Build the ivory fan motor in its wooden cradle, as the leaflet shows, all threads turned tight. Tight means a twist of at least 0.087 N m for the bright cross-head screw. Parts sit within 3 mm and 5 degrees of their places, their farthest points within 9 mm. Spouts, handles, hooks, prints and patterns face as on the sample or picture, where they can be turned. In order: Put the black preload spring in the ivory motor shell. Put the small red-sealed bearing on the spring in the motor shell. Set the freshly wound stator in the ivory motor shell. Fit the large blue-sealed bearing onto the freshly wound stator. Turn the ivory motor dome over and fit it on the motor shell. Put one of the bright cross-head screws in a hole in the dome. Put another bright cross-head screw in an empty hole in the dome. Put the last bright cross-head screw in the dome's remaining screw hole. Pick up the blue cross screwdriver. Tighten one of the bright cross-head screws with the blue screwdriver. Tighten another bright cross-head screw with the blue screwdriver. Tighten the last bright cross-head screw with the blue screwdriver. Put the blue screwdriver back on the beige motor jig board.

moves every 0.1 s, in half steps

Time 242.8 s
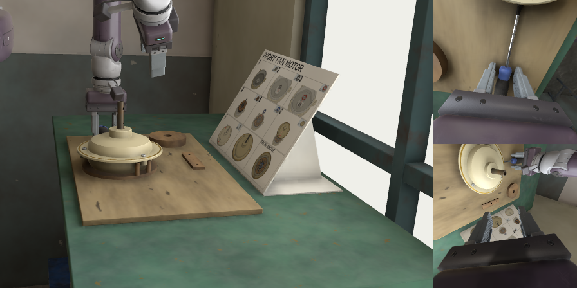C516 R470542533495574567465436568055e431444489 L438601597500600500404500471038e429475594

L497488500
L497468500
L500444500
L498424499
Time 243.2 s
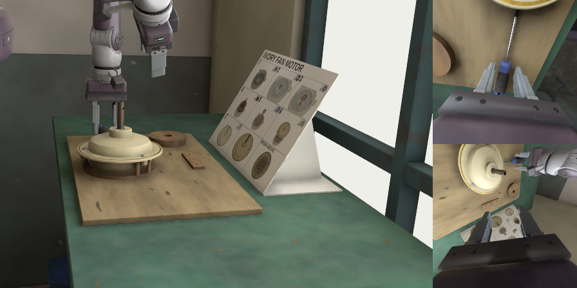C516 R470542533495574567465436568055e431444489 L438592597500600500404500472038e429468594

L498422499
L498436499
L497462500
L496484499
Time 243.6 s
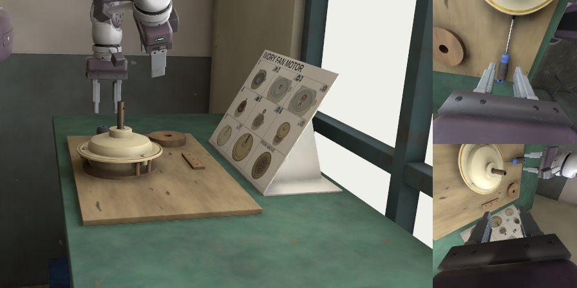C516 R470542533495574567465436568055e431444489 L438581597500600500404500472038e429455594

hold
hold
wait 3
L499500502
hold
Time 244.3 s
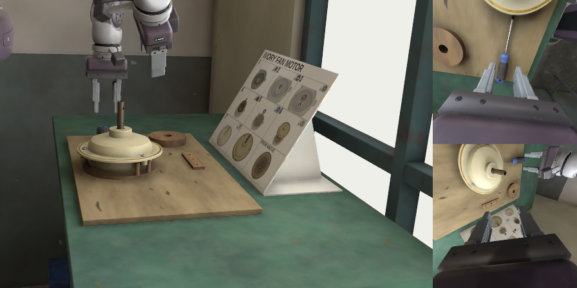C516 R470542533495574567465436568055e431444489 L437581597500600500404500472038e429455594

hold
hold
hold
hold
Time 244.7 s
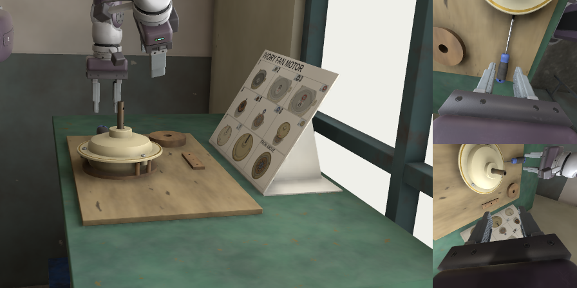C516 R470542533495574567465436568055e431444489 L438581597500600500404500472038e429455595

hold
hold
hold
hold
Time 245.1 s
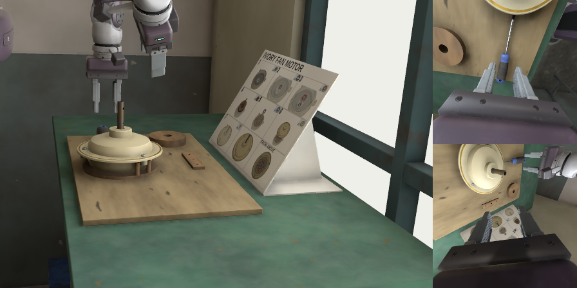C516 R470542533495574567465436568055e431444489 L438581597500600500404500472038e429455595

done
